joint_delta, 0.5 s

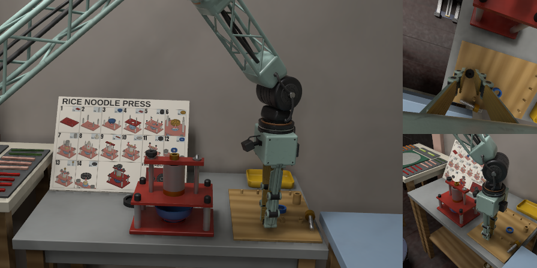R joints -5 46 92 0 41 20, 873 67 808, 0 0 -100, 27 96 0, 26. Torso joints 26. Camera 194 -965 1406, 40 87 -30, 91 -41 3

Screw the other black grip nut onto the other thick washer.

R488453523499523247490
